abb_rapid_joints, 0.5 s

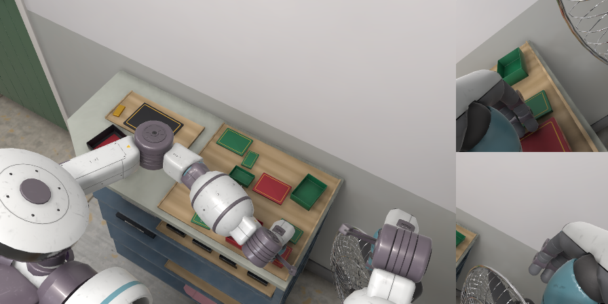R joints 46 95 18 103 94 -88 14, 565 -591 1318, 0 0 -100, 100 0 0, 76, tips 22 10 153, 30 107 155, 6 106 155. L joints 110 -10 -94 92 46 -101 105, 595 -346 916, 1 4 -100, -99 -11 -1, 49, tips 20 -23 153, 30 -90 154, 6 -94 155. Torso joints 428. Base. Camera 6 -549 2267, 47 33 -81, 61 -79 3
T_ROB_R: MoveAbsJ [45.5,94.8,18.3,103.0,94.1,-87.6,14.5], vmax, fine, tool0;
T_ROB_R: g_MoveTo 75.9;
T_ROB_R: Set_thumb [21.5,10.1,153.3];
T_ROB_R: Set_index [29.7,106.5,154.7];
T_ROB_R: Set_middle [6.0,106.2,154.5];
T_ROB_L: MoveAbsJ [109.5,-10.0,-93.8,91.6,46.0,-101.0,104.9], vmax, fine, tool0;
T_ROB_L: g_MoveTo 49.0;
T_ROB_L: Set_thumb [20.4,-23.0,152.5];
T_ROB_L: Set_index [29.7,-90.4,153.9];
T_ROB_L: Set_middle [6.1,-94.3,154.8];
Set_torso [428.1];
Set_base [0.0,0.0,0.0];

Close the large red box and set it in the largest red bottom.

T_ROB_R: MoveAbsJ [45.5,94.6,18.2,103.1,93.8,-87.6,14.5], vmax, fine, tool0;
T_ROB_R: g_MoveTo 76.0;
T_ROB_R: Set_thumb [21.7,9.7,153.3];
T_ROB_R: Set_index [29.7,106.3,155.0];
T_ROB_R: Set_middle [5.9,105.9,154.5];
T_ROB_L: MoveAbsJ [111.9,-10.0,-91.0,92.2,48.4,-103.0,103.7], vmax, fine, tool0;
T_ROB_L: g_MoveTo 33.9;
T_ROB_L: Set_thumb [22.2,-37.2,150.4];
T_ROB_L: Set_index [29.6,-82.5,152.6];
T_ROB_L: Set_middle [6.1,-88.4,152.7];
Set_torso [430.1];
